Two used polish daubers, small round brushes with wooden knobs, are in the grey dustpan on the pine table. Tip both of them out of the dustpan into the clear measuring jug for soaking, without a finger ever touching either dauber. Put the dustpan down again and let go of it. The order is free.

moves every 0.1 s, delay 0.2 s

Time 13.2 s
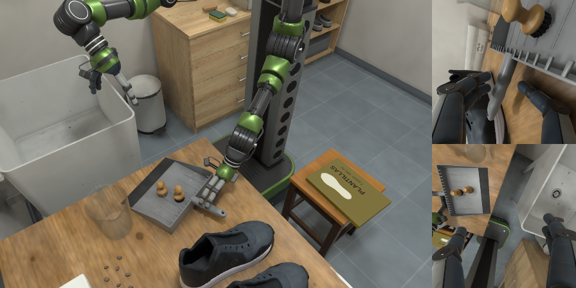C547 R426650442500600500411500546126t500425646i512574647m488574647e458604522 L494719389446540426509590542044t500532645i512470646m488470647e560637488

L497499501
L494499501500501500500
L492498501
L493498501499501501500t500496500i500504500m500504500
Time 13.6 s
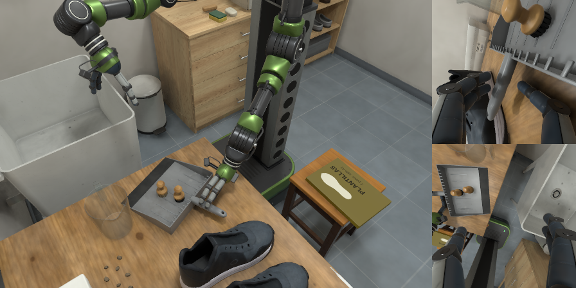C547 R426650442500600500411500546126t500425646i512574647m488574647e458604522 L494719389446540426509590542044t500532645i512470646m488470647e559637488

L495496501493500503500t500490500i500510500m500505500
L497494503486499505500t500490500i500505500m500505500
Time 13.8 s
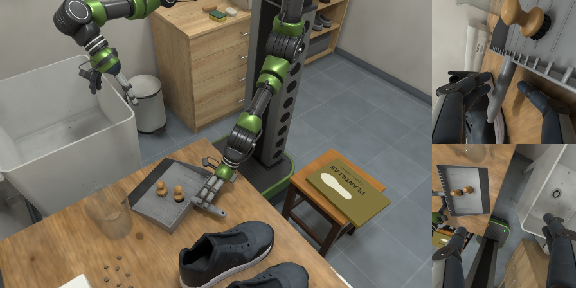C547 R425650442500600500411500546126t500425646i512574647m488574647e458604522 L492719389445540426509590542044t500532645i512470646m488470647e559637488

L498493504480498507500t500495500i500505500m500505500
L499492505478497508500t500500501i500504500m500505500
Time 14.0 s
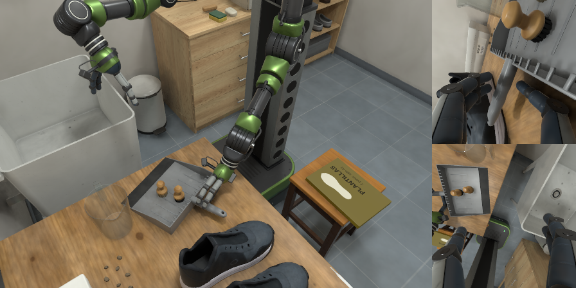C547 R425650442500600500411500546126t500425646i512574647m488574647e458604522 L491719389445538426508591541037t500528645i512474647m488473647e559637488

L499491505477497509500t500497499i500502499m500502499
L499491505478497509500t500488496i500508498m500507498
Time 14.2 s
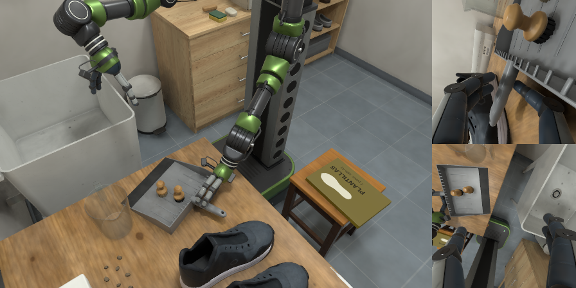C547 R425650442500600500411500546126t500425646i512574647m488574647e458604522 L491718389444529422505595532030t500523646i512477647m488476647e560637489

L500493504484498507500t500479491i500513495m500513495
L501495503490499504500t500479491i500514495m500514495
